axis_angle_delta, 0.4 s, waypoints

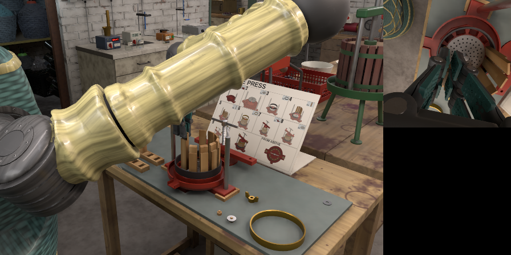R 631 -107 209, -1 0 -100, 98 -20 -1, 6. Base. Camera -211 -692 652, 77 50 -39, 55 -84 0

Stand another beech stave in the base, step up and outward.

position: -0.1 0.0 -0.5; rotation: 0.50 -0.55 -0.67 0.2; gripper: 0.0
base: 0.0 0.0 0.0
